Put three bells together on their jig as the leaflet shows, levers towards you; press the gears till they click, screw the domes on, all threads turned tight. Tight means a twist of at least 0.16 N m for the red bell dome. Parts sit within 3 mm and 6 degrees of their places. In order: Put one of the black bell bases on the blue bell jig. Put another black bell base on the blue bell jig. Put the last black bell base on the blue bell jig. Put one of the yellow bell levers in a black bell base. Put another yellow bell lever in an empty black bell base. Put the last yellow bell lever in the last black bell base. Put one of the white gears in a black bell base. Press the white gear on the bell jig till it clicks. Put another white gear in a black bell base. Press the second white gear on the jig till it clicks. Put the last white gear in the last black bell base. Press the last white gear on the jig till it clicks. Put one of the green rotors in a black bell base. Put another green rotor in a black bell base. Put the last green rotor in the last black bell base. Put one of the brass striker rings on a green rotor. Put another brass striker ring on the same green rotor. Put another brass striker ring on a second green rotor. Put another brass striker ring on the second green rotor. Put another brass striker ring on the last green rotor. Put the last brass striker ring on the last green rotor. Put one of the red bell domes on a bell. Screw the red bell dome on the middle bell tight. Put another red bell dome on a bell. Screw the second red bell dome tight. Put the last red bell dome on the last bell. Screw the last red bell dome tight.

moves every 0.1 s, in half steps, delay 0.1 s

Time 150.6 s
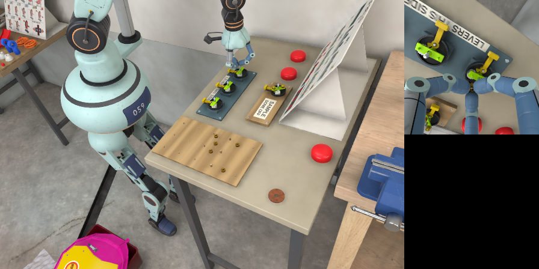C546 R505673494500600501552499585007t500489631i510506632m490506631e450542485

R500510500
R502510501499500497500
R501510503
R499510502
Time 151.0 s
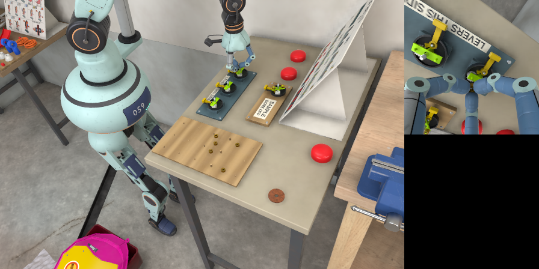C546 R505675494501600500552499585007t500489631i510506632m490506631e451543486

R500512500
R500512500
R500510500
R500510500
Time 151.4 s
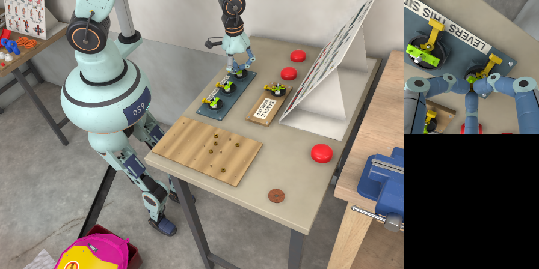C546 R505677494501600500552499585007t500489631i510506632m490506631e453544486

R500510500
R500510500
R500510500
hold
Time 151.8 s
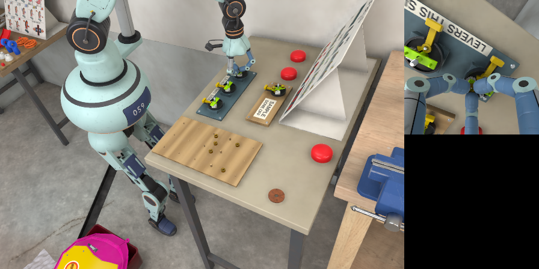C546 R505680494501600500552499585007t500489631i510506632m490506631e454545486

R500502500
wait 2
Rt500505497i493495494m507496495
Rt500501500i499500500m501500500
Rt500498500i502501500m498501500
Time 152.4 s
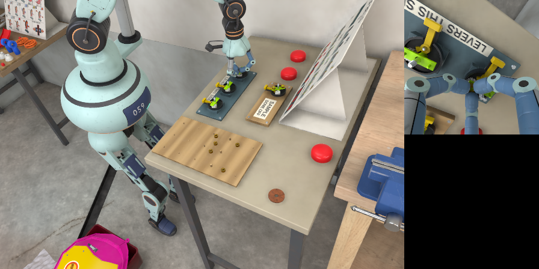C546 R505680494501600500552499585007t500489632i510506632m490506632e454546486

Rt500495500i504502500m496502500
Ri504502500m496502500
Rm497502500
Rt500498501i502501501m498501501
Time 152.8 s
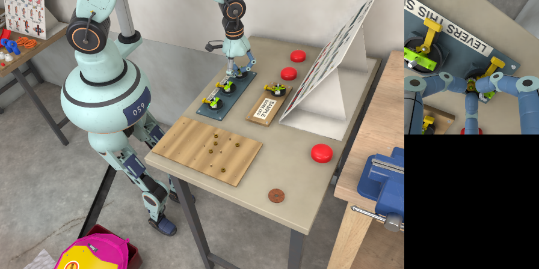C546 R505680494501600500552499585017t500483632i514508632m486508632e454546486

Rm498501501
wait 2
R500492500
R500484500
R498476499500502500500
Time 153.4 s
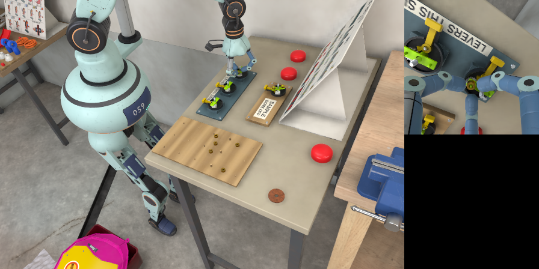C546 R505677494501600500552499585018t500483633i515508633m485509632e453545486

R498470495
R498466472500506500500
R496466447500514500500
R492472419502526501500
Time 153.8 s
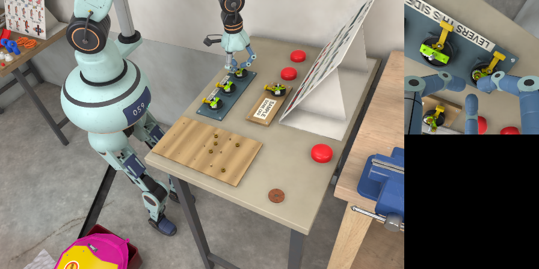C546 R504670486501600501559499581018t500483633i515508633m485509632e448541483

R490482395501536503500
R490494382499540502500
R491500380497542501500
R488506381500544500500
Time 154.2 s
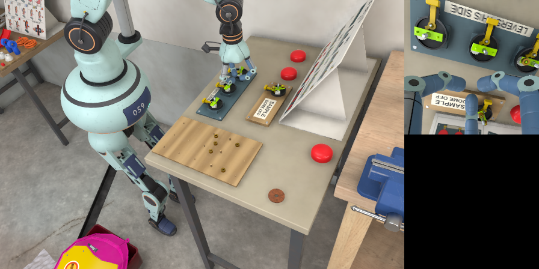C546 R502669463500600501578499562018t500483633i515508633m485509632e445540473

R489512379500544500500
R489516379497542501500
R490518382497542501500
R489522384497542501500
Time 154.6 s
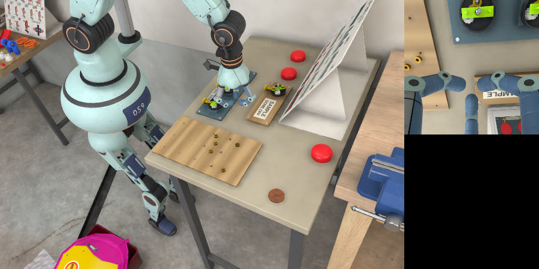C546 R500672434500600502596499529018t500483633i515508633m485509632e446544460

R490526391497538501500
R491528407497530501500
R494530429500520500500
R498528459498510499500
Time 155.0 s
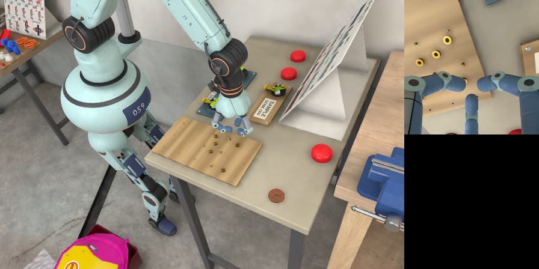C546 R498678416500600502599500511018t500483633i515508633m485509632e449551449

R499522479
R500512496
R500504500500500500500
hold
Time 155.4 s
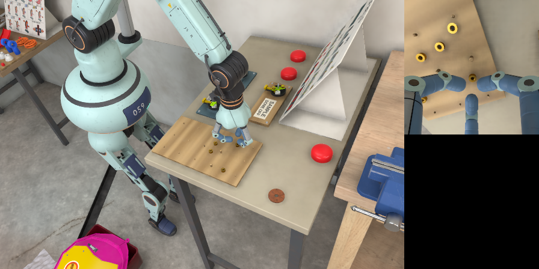C546 R498681414500600501600500509018t500483633i515508633m485509632e450554447

R500500500
R500502500
R500510500
R502520501
R502524501
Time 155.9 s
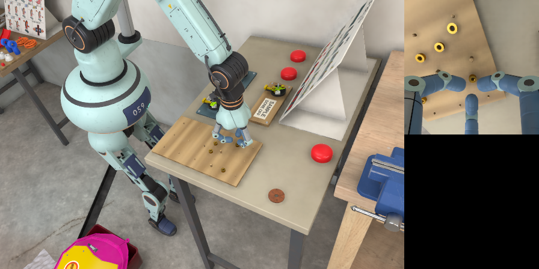C546 R498682414500600501600500509018t500483633i515508633m485509632e451555447

R502526501
R500520500498500499500
R500514500
hold
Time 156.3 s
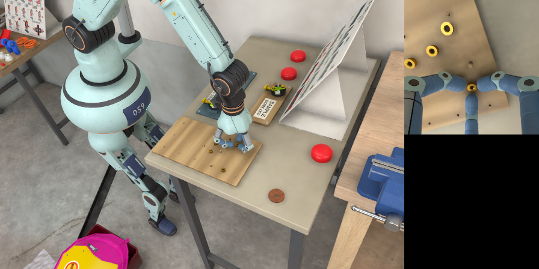C546 R498688414500600500600500509018t500483633i515508633m485509632e452557446

R500502500
hold
Ri501501500
Rt500505500i496498500m504498500
hold
R500502500t500505500m504498500
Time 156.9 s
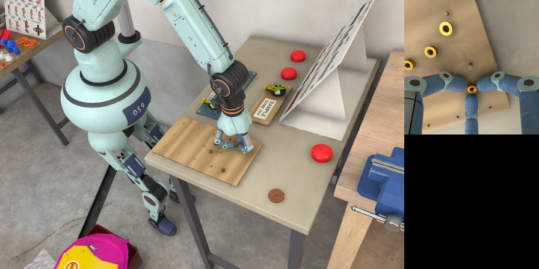C546 R498688414500600500600499509011t500487632i512507632m488507632e452557446

Rt500504500i496498500m504498500
Rt500499500i498499500m502499500
Rt500503497i495497496m505497496
Rt500507494i489494491m510494491
Rt500511492i486492488m514491488
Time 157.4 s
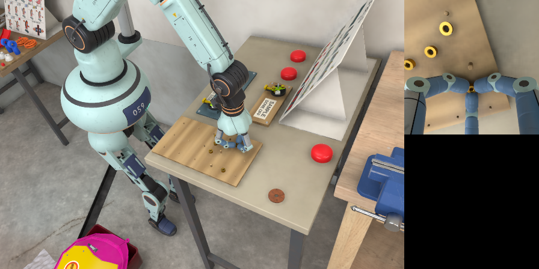C546 R498688414500600500600499509007t500488632i510506632m490506632e452557446

hold
hold
R500494500
R500484500
R501472503
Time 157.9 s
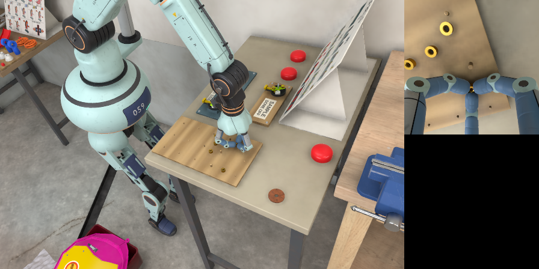C546 R498686414500600500600499509007t500489631i510506631m490506631e452557446

R502462510
R504458538500502500500
R508460571
R511466596501504503500
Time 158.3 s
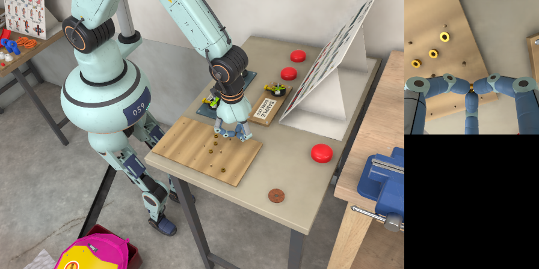C546 R499678422501600500600499508007t500489631i510506631m490506631e449550453

R515470612501504503500
R516474619500504500500
R514478620500506500500
R514482622502506501500
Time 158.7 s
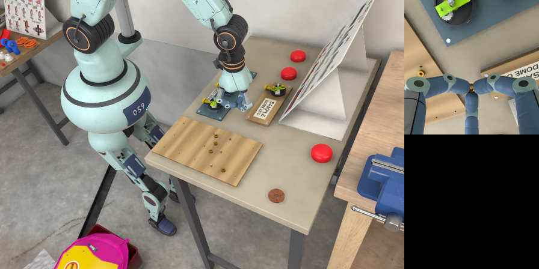C546 R503671451500600499600500504007t500489631i510505631m490506631e447543466

R517484621503504499500
R517486621503504499500
R516488623502506501500
R514494620502506501500
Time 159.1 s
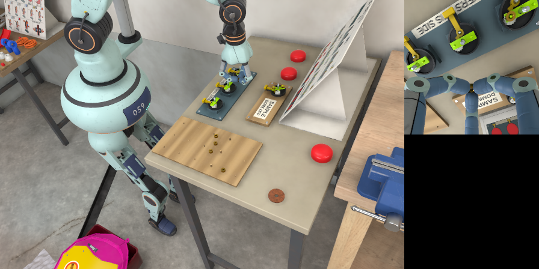C546 R506668475500600500600500501007t500489631i510505631m490506631e447541478

R515498616502504501500
R514504600503504499500
R513510579
R507516550
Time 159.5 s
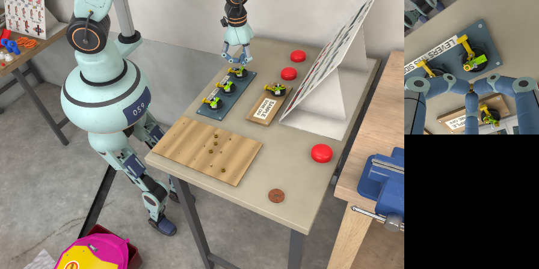C546 R508669498500600500600500498007t500489631i510505631m490506631e450542487

R503518526502500501500
R502512510
hold
hold
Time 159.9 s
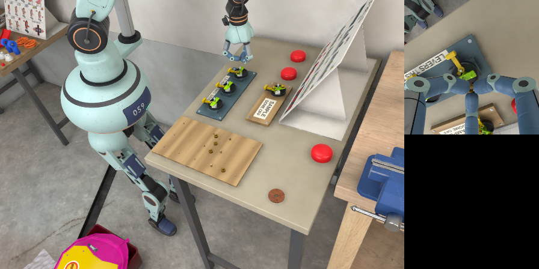C546 R509672500500600501600500498007t500489631i510505631m490506631e452543489

hold
R501502498
R500508500
R500512500
R500512500
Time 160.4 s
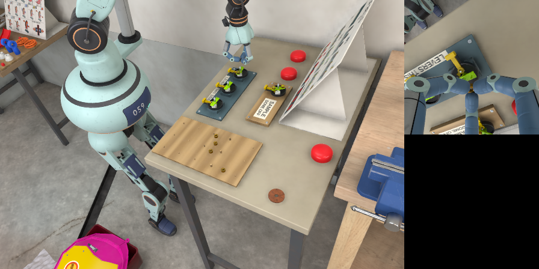C546 R509673500500600501600500498007t500489631i510505631m490506631e453544489

R500510500
R500510500499500497500
R500512500
R500512500
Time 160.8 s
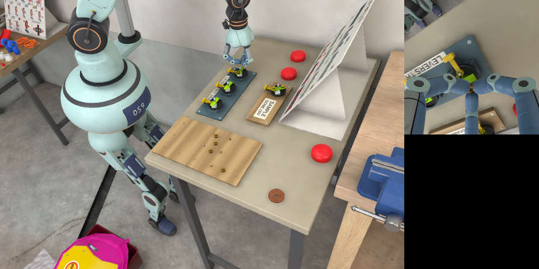C546 R509676500501600500600499498007t500489631i510505631m490506631e454545489

R500510500
R500510500
R498512499
R500512500
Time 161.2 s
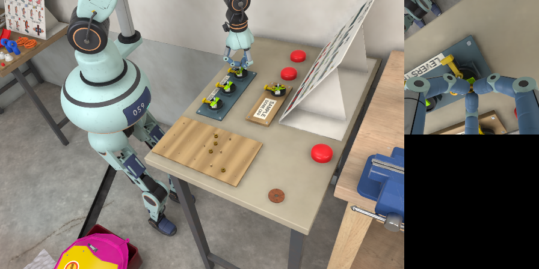C546 R508678500501600500600499498007t500489631i510505631m490506631e455546489

R500510500m513490488
Ri487492489
R500502500
hold
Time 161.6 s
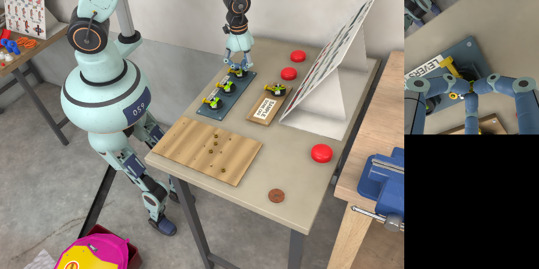C546 R509679500501600500600499498007t500489631i510505631m490506631e456547489

hold
Rt500508495i490494493m510492492
Rt500503499i497498498m504497498
Rt500499500i501500500m499501500
Rt500497500i503502500m497502500
Rt500495500i504502500m496502500
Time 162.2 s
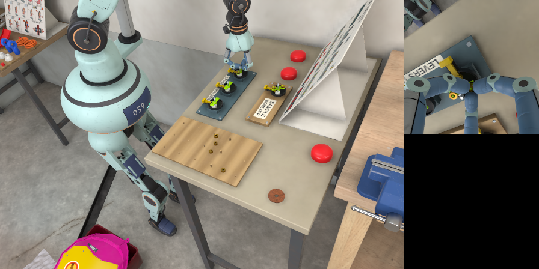C546 R509679500501600500600499498008t500488632i510506631m489506632e456547489

Ri504502500m496502500
Ri503502501m498501501
Rt500499501m498501501
Rt500499501
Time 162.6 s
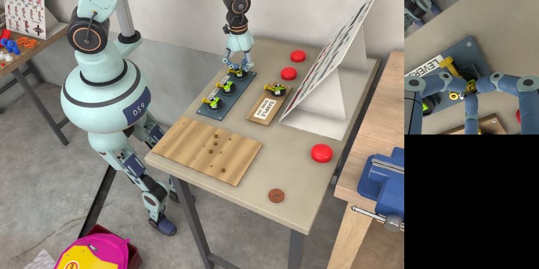C546 R509679500501600500600499498018t500483633i515508632m485508633e456547489

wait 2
R500492500
R500482500
R498474499
R497470492
